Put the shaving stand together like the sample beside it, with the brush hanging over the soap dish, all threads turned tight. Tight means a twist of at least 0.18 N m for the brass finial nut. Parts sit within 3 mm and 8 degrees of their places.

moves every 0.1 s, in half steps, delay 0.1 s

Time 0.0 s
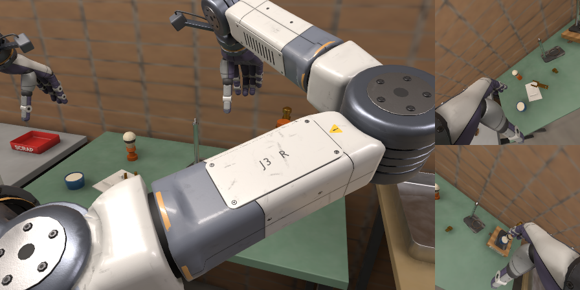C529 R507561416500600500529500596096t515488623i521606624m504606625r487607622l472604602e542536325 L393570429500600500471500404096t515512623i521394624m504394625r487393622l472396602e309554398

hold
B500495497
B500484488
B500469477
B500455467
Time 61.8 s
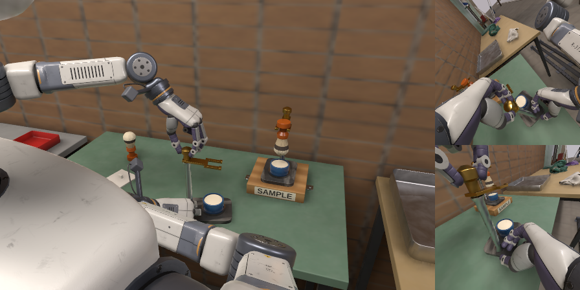C529 R474639417503569572600499497014t515532625i524561625m506562626r490540566l479539559e515605340 L478597424500600500409500541019t514471624i524437625m506436625r490457556l478458550e384553408

L504504505498530501500
Rm497507504
hold
Lt501486496i498507498m500506498
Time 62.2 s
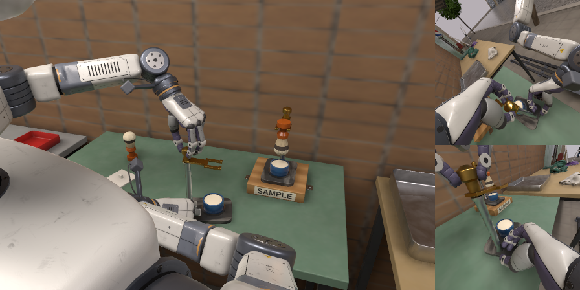C529 R474639417503569572600498497014t515532625i524561625m506562626r490540566l479539559e515605340 L478597424501600500420501560019t515471624i524437625m506436625r490457556l478458550e387554409

Lt500494498i499503499m500502499
L502504505501496502500t500501500i500499500m500499500
L502506505501464502500t500502500i500497500m500497500e471488493
L502506505501426502500t500504500i500495500m500495500
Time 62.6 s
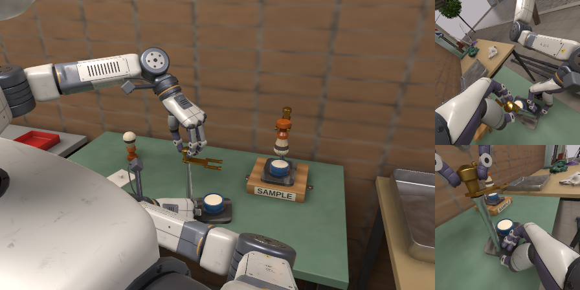C529 R474639417503569572600499497014t515532625i524561625m506561625r490540566l479539559e515605340 L478597424500600500414500550023t515473624i524435625m506435625r490457556l478458550e385553408

L500504504500414500500e444468481
Rm498507504 L500504504499416498500
L500502504499420498500i500498500r500501502l500501501e467464484
L502504505498420501500i500498500m500499500r500502506l501502505
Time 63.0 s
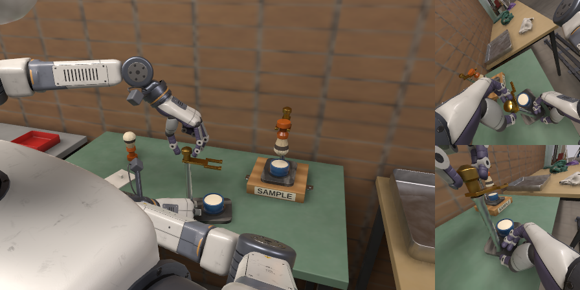C529 R474639417503569572600499497014t515532625i524561625m506562625r490540566l479539559e515606340 L478597424500600501401500489030t515476624i524431625m506431625r490457556l478458551e374546404

L502504505498422501500r500501505l500502504
L502504505500422500500r500501503l500500504e514458496
L502502505500422500500r500502504l500501504
Rm498506504 L502502505500418500500l501501504
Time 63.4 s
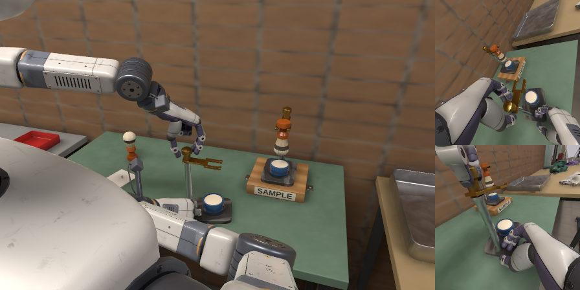C529 R474639417503569572600499497014t515532625i524561625m506562625r490540566l479539559e515606340 L478597424499600500419500442031t515476624i524430625m506430625r490459561l478460555e375539403

L501504506500410500500r500501503e557474510
L501504508500402500500r500500502l501500502
L503504507500398500500
L503504507498398501500r500499501e600482509
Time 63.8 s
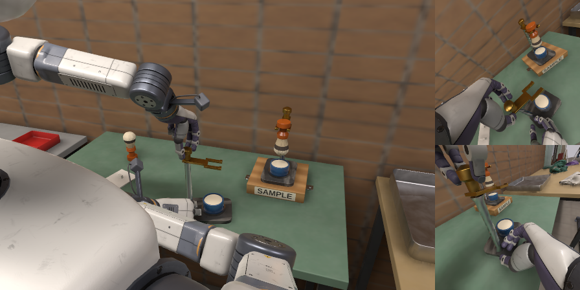C529 R474639417503569572600499497014t515532625i524561625m506562625r490540566l479539559e515606340 L478597424500600501484501401031t515476624i524430625m506430625r490461565l479461560e392533406

L502506505498398501500e600486504
L502504504498398501500
L502506504498398501500e593490492
L502506504496398502500e590472480
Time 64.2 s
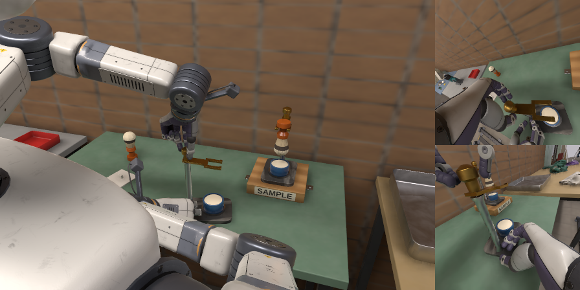C529 R474639417503569572600499497014t515532625i524561625m506562625r490540566l479539559e515606340 L478598424501600501557500418031t515476624i524430625m506430625r490460566l479461560e412531406

L502504504497398503500e585466474
L501504506499398503500e575478476
L501502506500398500500e562494482
Rm497506505 L502504505500408500500
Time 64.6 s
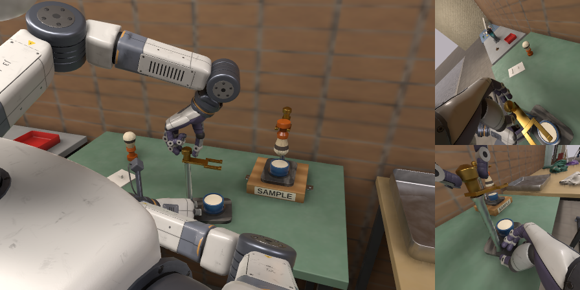C529 R474639417503569572600499497014t515532625i524561625m506561625r490540566l479539559e515606340 L478597424500600501598500482031t515476624i524430625m506430625r490460566l479461560e428526401

L502504505498446501500
hold
hold
hold
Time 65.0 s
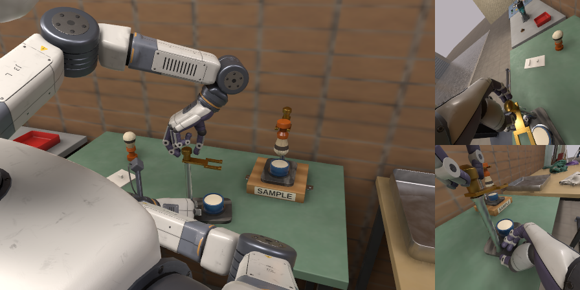C529 R474639417503569572600499497014t515532625i524561625m506561625r490540566l479539559e515606340 L478597424499600500600501506031t515476624i524430625m506430625r490460566l479461560e430528401

Rm498507504 Li500501500
Lt500496500i500505500m500504500
L499504507500502500500
L499502507i500505500m500504500
L501502506499502498500t500500501i500505500m500504500
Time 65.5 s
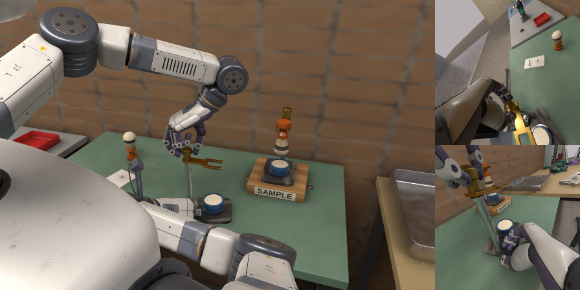C529 R474639417503569572600499497014t515532625i524561625m506561625r490540566l479539559e515606340 L478597424500600500600500504025t515474624i524434625m506433625r490460566l479461560e430528401

L501502506499504498500t500501500i500505500m500504500
L501504506500510500500i499500500m500504500
Rm498507504 L501504506498540501500m500502501e491480495
L502504505498576501500t501492499i499504499m500502499l500500499
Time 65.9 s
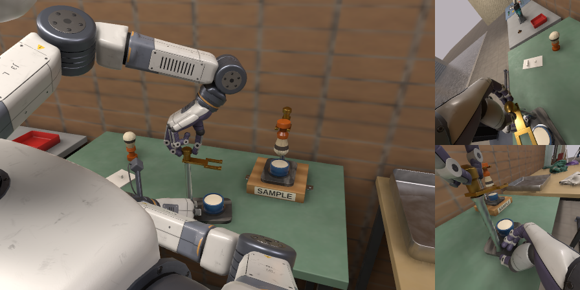C529 R474639417503569572600499497014t515532625i524561625m506562625r490540566l479539559e515606340 L478597424500600500600500497023t514475624i524436626m506437625r490460566l479461560e429526401

L502504505500594500500t501486497i499508498m500504498r500500497l500500497
L501504506500600500500t501485496i499509497m500505497l501500497e447470499
L501504506500600500500t501485496i499510497m500506497r500500497
Rm497507504 L501504506500600500500t501484495i499511497m500507497r500500497l501499497
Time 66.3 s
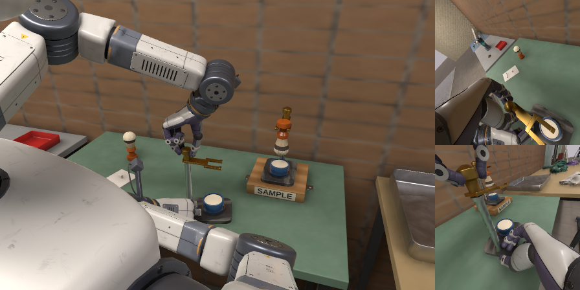C529 R474639417503569572600499497014t515532625i524561625m506562625r490540566l479539559e515606340 L478597424500600500573500432020t515472624i524437625m506438625r490460563l479461557e418520401

L501504506498600501500e418488503
L501504506498600501500t501489498i499508498m500504499r500500497l500500498
L502504505500600500500r500500497l500500498e405508502
L502504505499602498500t501487497i498509497m500505498l500500498
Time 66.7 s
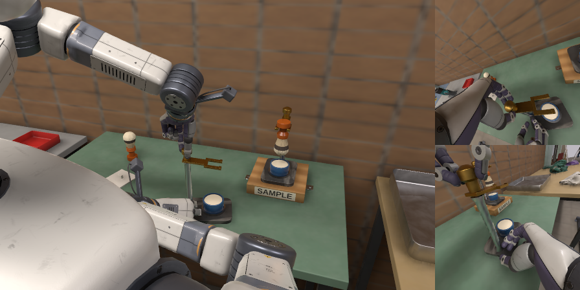C529 R474639417503569572600499497014t515532625i524561625m506562625r490540566l479539559e515606340 L478597424500600500506500400019t515472624i524437626m506437625r490460560l479460554e399519402

L502504504498602501500t501489497i498508498m500504498r500499498l500499498e405526498
L500504504498598501500t502488497m500505498l500499498
L502504504498588501500t502487496i498510497r499499498e435526496
Rm497506505 L502504504499578498500t502485496i498512496m500507497r499499499l500499499
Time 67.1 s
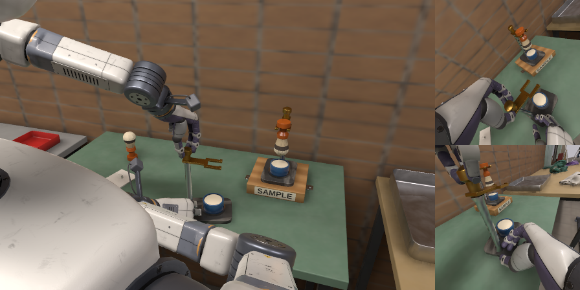C529 R474639417503569572600499497014t515532625i524561625m506562625r490540566l479539559e515606340 L478597424499600500436500423020t515471624i524436626m506437625r491459558l479459552e381525401

L502504504497572499500
L502504505497570499500t502485495r500498499e475546507
Rm498507505 L502504505497568499500e480572515
L502504504498572501500t502486496i498510497m500506498e491588519
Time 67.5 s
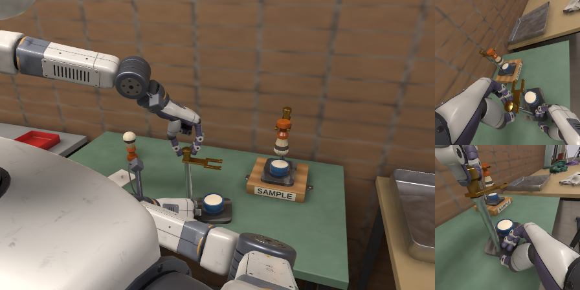C529 R474639417503569572600499497014t515532625i524561625m506561625r490540566l479539559e515605340 L478597424500600501405500468019t515471624i524437626m506437625r490458556l478459551e375536402

L500504504498578501500t502489497i499508497m500504498e511588521
L500504504498584501500e527582521
L500504504500592500500i498509497
L500504504500594500500m500504499
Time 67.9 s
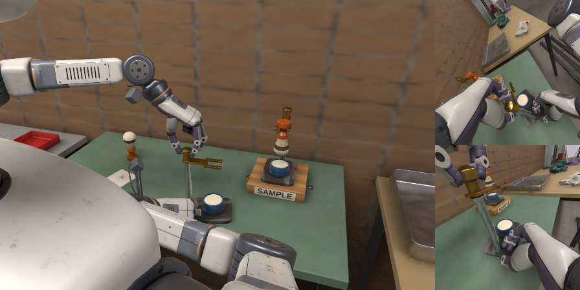C529 R474639417503569572600499497013t515532625i524561625m506561625r490540566l479539559e515605339 L478597424500600500404500527019t515471624i524437625m506437625r490457556l478459551e381552407

Rm498508505 L502504504500564500500
hold
Rm498509505 Lt502487497
L498504505498500501500t502485496i499510497m500505498
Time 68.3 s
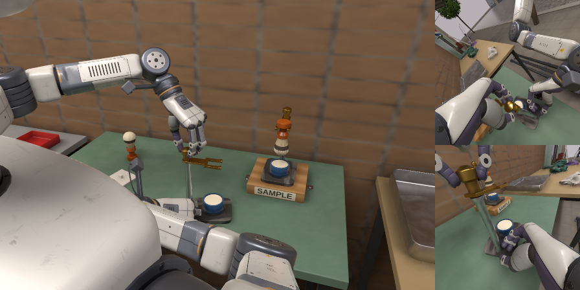C529 R474639417503569572600499497014t515532625i524561625m506561625r490540566l479539559e515605339 L478597424500600500420500560020t515472624i523437625m506438625r490457556l478459551e387554409

Lt502483495i499511497
L501504506500500500500
hold
hold
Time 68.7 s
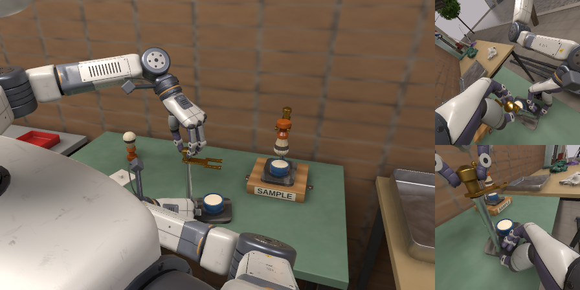C529 R474639417503569572600499497014t515532625i524561625m506561625r490540566l479539559e515605339 L478597424500600500420500561019t514472624i524438625m506438625r490457556l478459551e387555409

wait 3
Rm497509504
hold
hold
Lt502492498i499505498m500503499
L500504504500492500500t500501500i500501500m500501500
L498504505501456502500t500502500i500498500m500498500
L498504505499420503500t500504500i500496500m500496500
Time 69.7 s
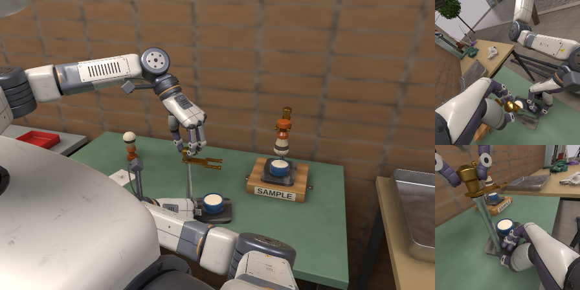C529 R474639417503569572600499497014t515532625i524561625m506562625r490540566l479539559e515605339 L478597424500600501416500555021t514473624i525437626m506437625r490457556l478459551e384554408

L498504505499410498500t501505500i500492500m500493500r500501502l500501501e439476481
L501504506499412498500t501503500i499493500m500494500r500503503l501503503
Rm498508505 L502502505499416498500i499497500r500502506l500502505
L504502505500418500500t500499500m500499500r500501504l500501503
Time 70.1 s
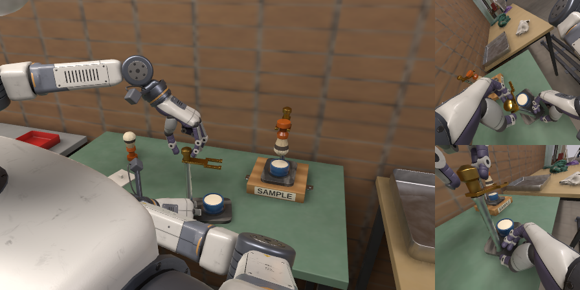C529 R474639417503569572600499497014t515532625i524561625m506562625r490540566l479539559e515605339 L477598424499600500400499492033t515477624i524429626m506429625r490459558l479461553e374548404

L502504505500418500500m500501500l500500502
L502504505500416500500r500500502l501500502
Rm497508506 L502504505499412498500
L503504507500406500500r500500502
